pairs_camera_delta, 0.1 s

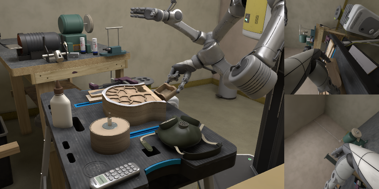R 1 -446 1316, -50 30 -81, -86 -28 43, 104, tips 9 -10 133, 25 112 135, 7 113 135, -11 113 131. L 137 -31 1114, -54 84 -5, 54 31 -78, 58, tips 10 0 135, 17 -101 136, 7 -49 67, -11 -46 60. Camera 458, 0 -93 -36

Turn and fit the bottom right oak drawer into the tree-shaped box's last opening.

R: position x=+0 y=+0 z=+0 rotation rx=+0.0 ry=+0.0 rz=+0.1 | L: position x=-5 y=-33 z=-13 rotation rx=+2.9 ry=+2.8 rz=-8.8 grip=-15 thumb thumb_x=-1 thumb_y=-15 thumb_z=+1 index index_x=+1 index_y=+15 index_z=+1 middle middle_x=+0 middle_y=+0 middle_z=+0 ring ring_x=+0 ring_y=+0 ring_z=+0
